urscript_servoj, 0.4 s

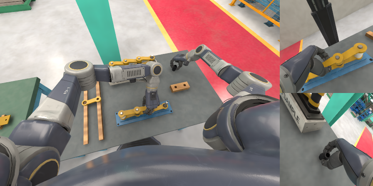R joints 53 68 -92 46 107 -47 -56, 608 -374 35, 0 0 -100, 82 57 0, 25, tips 15 26 125, 24 66 125, 7 66 126, -10 41 58, -21 41 52. L joints -13 73 -96 63 112 -95 -94, 289 -71 90, -3 25 -97, 100 10 -1, 22, tips 15 -27 124, 24 -64 125, 7 -65 125, -10 -43 56, -22 -42 51. Torso joints 668. Base. Head -9 62. Camera 97 -12 660, 46 -7 -88, -16 -99 0
servoj([0.9260, 1.1856, -1.6125, 0.7974, 1.8597, -0.8265, -0.9739]) # right
rq_move(188) # right
set_thumb([0.015, 0.026, 0.125]) # right
set_index([0.024, 0.066, 0.125]) # right
set_middle([0.007, 0.066, 0.126]) # right
set_ring([-0.010, 0.041, 0.058]) # right
set_little([-0.021, 0.041, 0.052]) # right
servoj([-0.2204, 1.2656, -1.6760, 1.0963, 1.9592, -1.6575, -1.6465]) # left
rq_move(196) # left
set_thumb([0.015, -0.027, 0.124]) # left
set_index([0.024, -0.064, 0.125]) # left
set_middle([0.007, -0.065, 0.125]) # left
set_ring([-0.010, -0.043, 0.056]) # left
set_little([-0.022, -0.042, 0.051]) # left
set_torso([0.668])
set_base([0.000, 0.000, 0.0000])
set_head([-0.1575, 1.0835])

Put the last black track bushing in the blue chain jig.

rq_move(227) # right
set_thumb([0.015, 0.036, 0.123]) # right
set_index([0.023, 0.062, 0.124]) # right
set_middle([0.007, 0.060, 0.124]) # right
set_ring([-0.010, 0.041, 0.057]) # right
set_little([-0.021, 0.041, 0.051]) # right
servoj([-0.2209, 1.2632, -1.6768, 1.0940, 1.9575, -1.6551, -1.6470]) # left
rq_move(173) # left
set_thumb([0.015, -0.022, 0.124]) # left
set_index([0.024, -0.069, 0.125]) # left
set_middle([0.007, -0.069, 0.126]) # left
set_ring([-0.011, -0.044, 0.055]) # left
set_little([-0.021, -0.042, 0.051]) # left
set_base([0.000, 0.000, -0.0001])
